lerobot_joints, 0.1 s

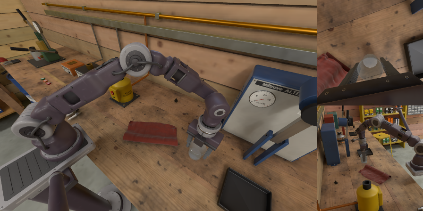R joints 34 59 -16 67 16 56 -52, 458 -372 46, 0 0 -100, 0 -100 0, 67. Camera 172 -406 531, 55 48 -69, 66 -75 0
{"j1.pos": 34.3, "j2.pos": 58.5, "j3.pos": -15.9, "j4.pos": 66.9, "j5.pos": 16.1, "j6.pos": 56.5, "j7.pos": -51.6, "grip.pos": 61}

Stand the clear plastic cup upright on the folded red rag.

{"j1.pos": 32.4, "j2.pos": 54.0, "j3.pos": -16.7, "j4.pos": 70.8, "j5.pos": 15.8, "j6.pos": 57.3, "j7.pos": -50.9, "grip.pos": 60}
